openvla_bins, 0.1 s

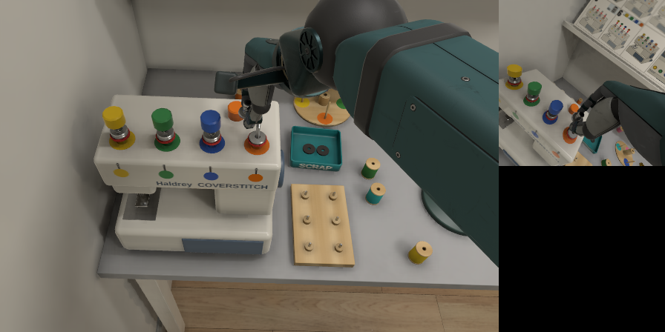R -1 -74 511, -24 55 80, -12 -83 54, 10, tips 15 30 124, 15 65 126, 7 45 63. Base. Camera 687, 4 -57 -82

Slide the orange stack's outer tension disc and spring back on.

130 130 130 128 128 128 0 128 128 128 128 128 128 128 128 128 128 128 128
